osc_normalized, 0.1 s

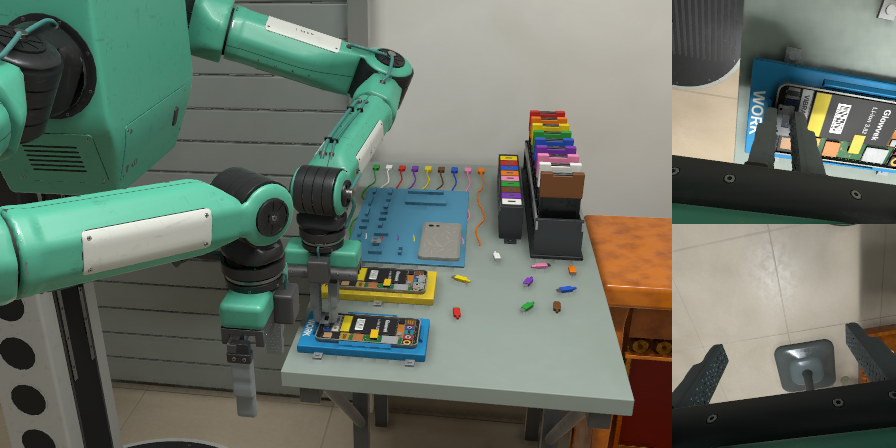R 395 -360 149, 0 0 -100, 0 100 0, 110. L 403 -42 39, 0 0 -100, 100 0 0, 14. Base. Camera 626 -1062 666, -18 89 -41, 98 18 -3

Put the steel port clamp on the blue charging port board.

[0.000, 0.000, 0.000, 0.000, 0.000, 0.000, -1.00, 0.001, -0.006, -0.006, 0.000, 0.000, 0.000, 0.79, 0.000, 0.000, 0.000]
